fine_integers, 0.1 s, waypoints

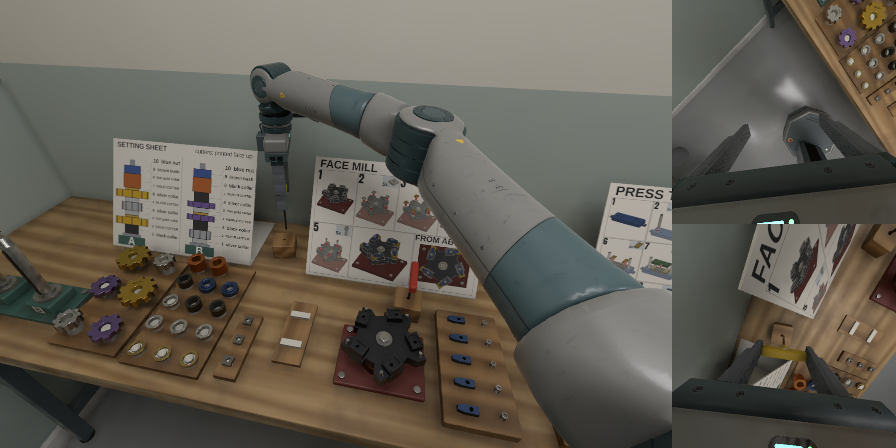R 787 -171 1006, -2 3 -100, -94 33 3, 77. L 392 403 1125, 0 0 -100, 41 -91 0, 128. Base. Camera 136 -32 1418, 73 -32 -61, -39 -92 0
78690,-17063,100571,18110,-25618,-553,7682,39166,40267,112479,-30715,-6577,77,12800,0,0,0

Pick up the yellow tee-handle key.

77580,-18213,103944,19137,-24951,-555,6693,39099,40207,112527,-30749,-6572,105,12800,9,38,9
